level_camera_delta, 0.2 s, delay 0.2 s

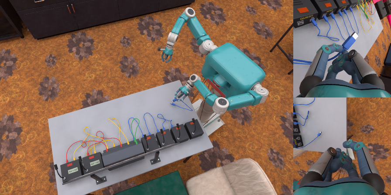R 175 1368 1073, -21 91 -36, 45 42 79, 0, tips 0 18 95, 11 0 123, 0 -16 67, -12 0 123. L 259 1436 742, -62 59 -51, -47 -80 -37, 0, tips 0 -18 96, 8 0 121, 0 16 67, -7 0 121. Base. Camera 1659, 1 88 47, 100 -1 0

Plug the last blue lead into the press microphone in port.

R500500500500500500500t500505490i500500500m500500509r501500499 L561596479521438484500t500495490i491500495m500500508r509500494 B500500500
